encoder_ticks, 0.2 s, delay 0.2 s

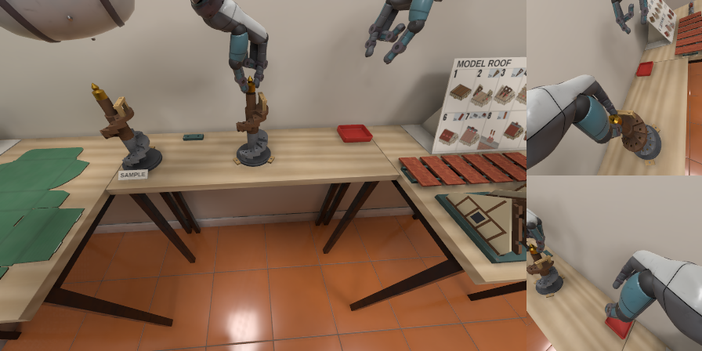R joints 141 64 -83 91 -75 71 -165, 788 -343 306, -10 27 -96, 94 34 0, 22, tips 21 28 153, 23 88 155, 9 54 93. L joints 141 38 -88 103 90 -62 22, 760 -4 248, 3 -1 -100, -69 73 -3, 9, tips 21 -37 153, 23 -78 154, 9 -55 79. Torso joints 284. Base. Camera 256 -4 433, 68 -4 -73, -6 -100 0
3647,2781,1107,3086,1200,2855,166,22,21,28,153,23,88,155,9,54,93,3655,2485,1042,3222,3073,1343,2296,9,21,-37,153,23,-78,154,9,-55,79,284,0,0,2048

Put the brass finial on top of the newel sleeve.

3645,2781,1106,3085,1200,2854,164,22,21,29,153,22,88,154,9,54,93,3560,2441,1149,3075,3336,1246,1735,0,23,-51,149,25,-66,151,9,-55,79,285,0,0,2048
